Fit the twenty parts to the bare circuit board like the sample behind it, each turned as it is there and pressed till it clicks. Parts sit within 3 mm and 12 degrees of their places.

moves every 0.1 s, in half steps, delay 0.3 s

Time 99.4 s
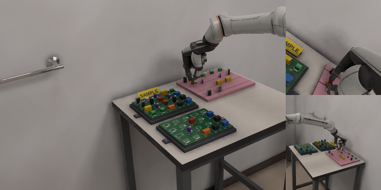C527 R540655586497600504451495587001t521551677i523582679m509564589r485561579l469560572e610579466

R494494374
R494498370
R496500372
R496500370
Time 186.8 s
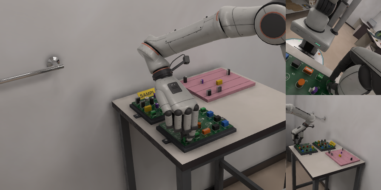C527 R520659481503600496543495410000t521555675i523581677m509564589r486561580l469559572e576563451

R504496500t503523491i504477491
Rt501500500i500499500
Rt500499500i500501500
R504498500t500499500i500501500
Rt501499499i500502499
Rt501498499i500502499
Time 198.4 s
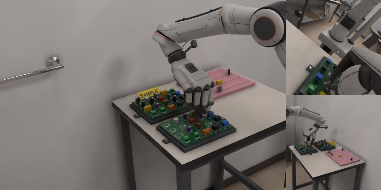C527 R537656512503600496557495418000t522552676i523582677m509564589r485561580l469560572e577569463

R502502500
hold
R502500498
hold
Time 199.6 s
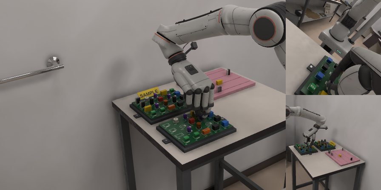C527 R537658512503600496557495418000t521554676i523581677m510563591r486560581l469559573e577569463

R502516502
R502518502
R502516500
R502510500
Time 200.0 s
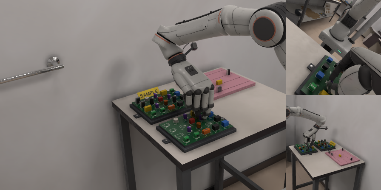C527 R536659512503600496557496418000t521555675i524582677m510564590r486561580l469560572e577569464

R504504500
R504498500
R504492498
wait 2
Rt503525490i503475489
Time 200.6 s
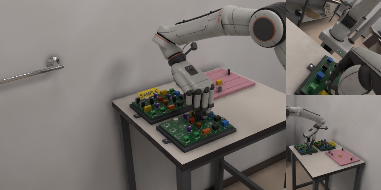C527 R537658512503600496557495418000t521555675i524582677m510564590r486561580l469560572e577569464

R502496500t501509497i501491497
Rt500499500i500501500
Rt500499500
Rt500499500i500501500
Rt500499500i500502500
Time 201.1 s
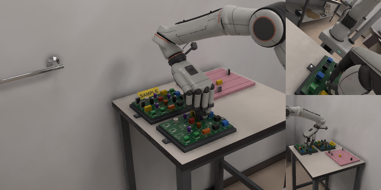C527 R537658512503600496557495418000t521554675i524582678m510564590r486561580l469560572e577569463

R504496498t500500499i500500499
R504480498500498500500t500501499
R504464502500494500500i500498500
R507462516500482500500t500499500m500499502r500499502l500499502
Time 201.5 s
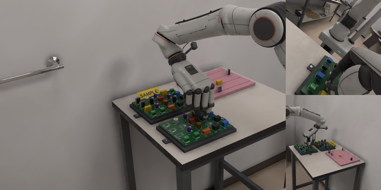C527 R537658512503600496557495418002t521551676i524585678m510564590r486561580l469560572e577569463

R514472531500464498500t500497501i499500501m499501505r500500505l500500504
R520488545500446498500m499500507r500497508l501498505
R523496553500436500500t501497501i499501500m500496508r500498505l502497508
R525500555502432500500i499501500m500498509r500499503l501498505
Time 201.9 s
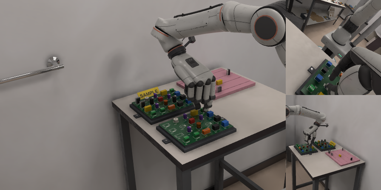C527 R538651515503600497565496424001t521552675i524583678m510564591r486560581l468559573e578568462

R527498557502430498500r500500503l500500504
R527498557502430498500t500499501m500501505l500500503
R525500559502430500500m500500503r500500503
R525498559504430500500r500500503
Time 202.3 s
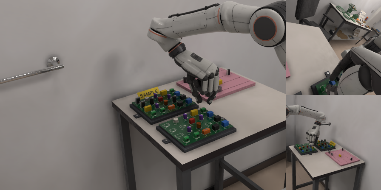C527 R543651526504600498593496462003t521549676i523585678m509561601r486559588l469557581e577568461

R527498559504430500500l501499501
R525498555504430500500r500499502
R527498557502430500500
R527498557502430502500r500499501
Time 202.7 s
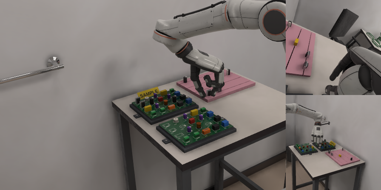C527 R548651539505600500599495513004t521548677i522585678m509562605r486558592l469556584e581563457

R527498557504430502500
R525498555504432502500
R525498557504430502500
R527498557504430502500
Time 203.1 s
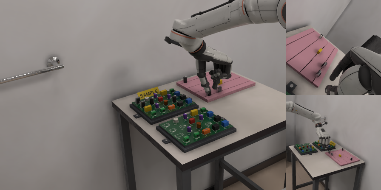C527 R554651552504600501579496561004t521548677i522585678m509562605r486557593l470556584e590557451

R527496555504432502500
R524496551502438504500
R520498545502444504500
R520498543504450504500
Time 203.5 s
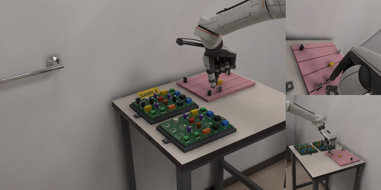C527 R559651564503600503538496593004t521548677i522585678m509562605r486557593l470556584e599553446

R518496535504458502500
R515496529504464502500
R513498529502466504500
R513500529502468504500
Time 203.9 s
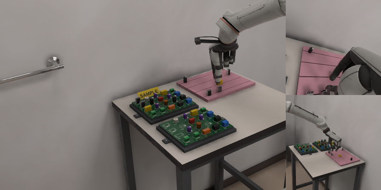C527 R563651574501600504499496600004t521548677i522585678m509562605r486557593l470556584e604552447

R513498529502468502500
R513498527502468502500
R513498525502470502500
R511500523502472502500
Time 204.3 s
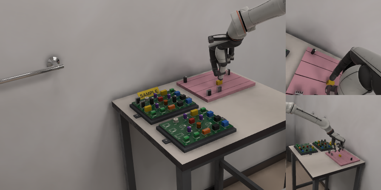C527 R566651580499600504473496596004t521548677i522585678m509562605r486557593l470556584e606554452

R507500516500480502500
hold
R502496500
R502498498500500502500
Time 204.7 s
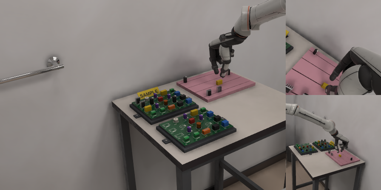C527 R568651586498600505453495588004t521548677i522585678m509562605r486557593l470556584e608556458

hold
hold
R502512500
R502526500
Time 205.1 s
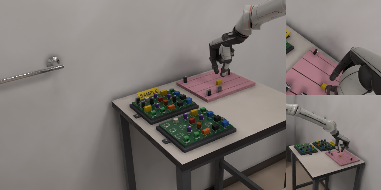C527 R568651586497600504451495587004t521548677i522585678m509562605r486557593l470556584e608557459

R502534500
R500530500
R502522498
R502516498
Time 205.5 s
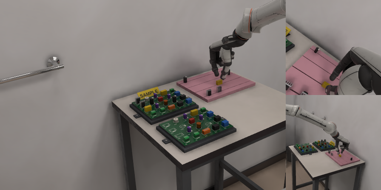C527 R568655586497600504451495587004t521548677i522585678m509562605r486557593l470556584e608558461

R502508498
R500502498
hold
Rt500504500i500497500
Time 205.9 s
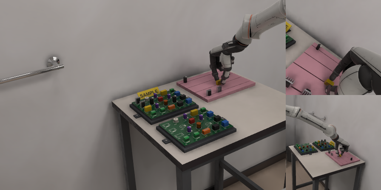C527 R569660586497600504451495587004t521548677i522585678m509562605r486557593l470556584e608558462

Rt500506500i500495500
Rt500506500
Rt500506500
Rt500506498i501494498m500500499r500500499
Rt501512495i502487495m500500496r500500496l500500497
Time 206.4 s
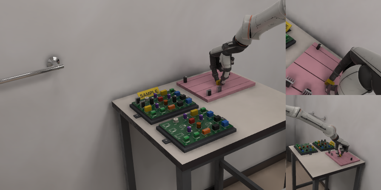C527 R569660586497600504451495587000t521551677i522583678m509562605r486557593l470556584e608559462

Rt502517493i503481493m500499495l501501496
Ri503483494m500500495r500500496
Rm500500495r500500496l501501496
Rm500500496r500500496
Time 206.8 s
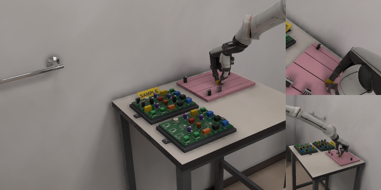C527 R569660586497600504451495587000t521553677i523581678m509562604r486557592l470556584e608558462

Rm500500496r500501496l500501497
R500496498m500500496r500501496l500501497
R500482498
R500466496m500500496r499501496l500501497
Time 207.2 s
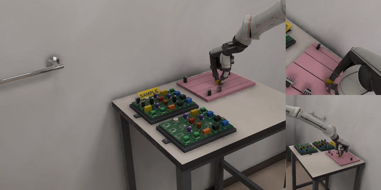C527 R569660586497600504451495587000t521553676i523581678m509562597r486557587l470557578e608559462

R495448484m500500496l500501497
R484444467
R467460436m500501497r500502498l500501498
R451482406
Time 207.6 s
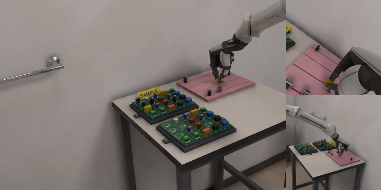C527 R568656586497600504451495587000t521553676i523581678m509562593r486558583l470558575e608558461

R445494389500502500500
R445496387
R445498389
R445500391
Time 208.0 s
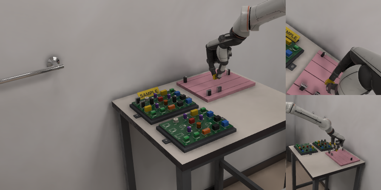C527 R562648574497600505451494587000t521553676i523581678m509563589r486560580l469560572e608552449

R443500389496500500500
R445500391
R445500391
R445500391498502500500
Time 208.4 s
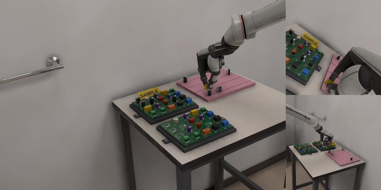C527 R549648550497600506452493588000t521553676i523581678m509563589r486560580l469560572e611548431

R443498391
R443498389
R445500389496500500500
R445502393
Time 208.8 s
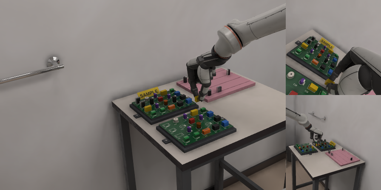C527 R536648526497600506453494588000t521553676i523581678m509563589r486560580l469560572e617547419

R449502402496500500500
R458506418
R471520441496500500500
R482534467
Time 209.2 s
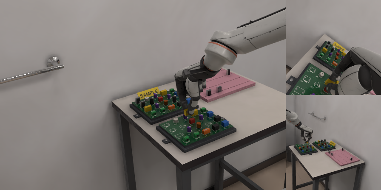C527 R524648502497600506454494589000t521553676i523581678m509563589r486560580l469560572e623548415

R491534484
R498524496
R502510500
hold
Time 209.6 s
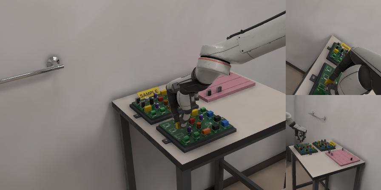C527 R517652489497600505454494589000t521553676i523581678m509563589r486560579l469560572e623548417

hold
hold
hold
R502500502
